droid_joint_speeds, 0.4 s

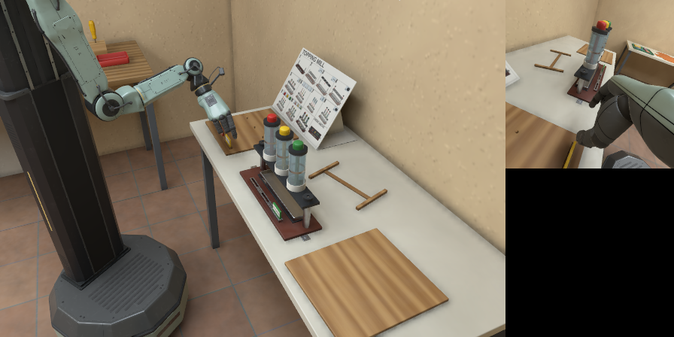R joints -75 7 93 -42 -94 110, 349 420 117, 19 27 -94, 83 -56 1, 39, tips 19 16 149, 19 96 150, 8 52 89, -13 49 80. Torso joints 752. Base. Camera 1184 -657 898, -46 67 -58, 83 55 -2

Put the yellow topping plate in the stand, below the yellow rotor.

[-0.28, 0.15, -0.35, 0.01, -0.05, 0.34, 0.67, 0.000, 0.000, 0.000, 0.000, 0.000, 0.000, 0.000, 0.000, 0.000, 0.000, 0.000, 0.000, 0.000, 0.000, 0.000, 0.000]
